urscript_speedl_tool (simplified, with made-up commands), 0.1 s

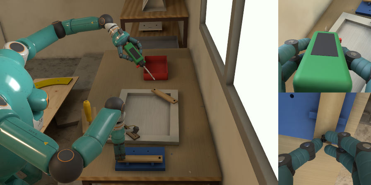R -119 811 853, -1 100 1, 20 1 -98, 2, tips 0 -11 146, 12 9 147, -12 7 146. L -46 575 1275, 60 57 -56, -80 38 -47, 35, tips 0 27 144, 12 -26 146, -12 -26 146. Base. Camera 870, -3 52 85, 100 5 0

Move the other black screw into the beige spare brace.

right: speedl(in_tool([-0.007, -0.002, 0.003, 0.00, 0.00, 0.00]), a=5)
right: rq_move(255)
right: set_thumb([0.000, 0.000, 0.000])
right: set_index([0.000, 0.000, 0.000])
right: set_middle([0.000, 0.000, 0.000])
left: speedl(in_tool([0.000, 0.000, 0.000, 0.00, 0.00, 0.00]), a=5)
left: rq_move(214)
left: set_thumb([0.000, 0.000, 0.000])
left: set_index([0.000, 0.000, 0.000])
left: set_middle([0.000, 0.000, 0.000])
set_base([0.000, 0.000, 0.00])
